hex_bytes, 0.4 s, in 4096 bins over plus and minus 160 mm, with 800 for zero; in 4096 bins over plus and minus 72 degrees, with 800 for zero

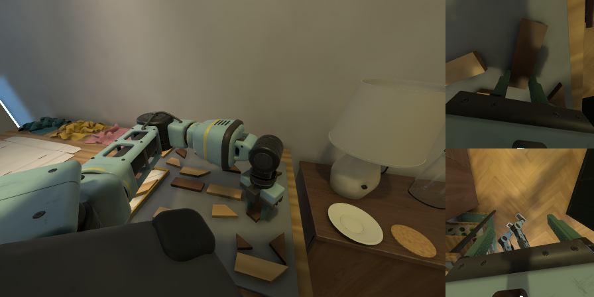R 364 301 -325, 1 100 0, 0 0 -100, 110. L 104 418 315, 0 100 0, 67 0 -75, 38. Base. Head 55 32. Camera 449, 0 53 85, 100 0 0

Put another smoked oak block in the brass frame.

8008008008008008000007F77F9736800800800BE7800800800800800
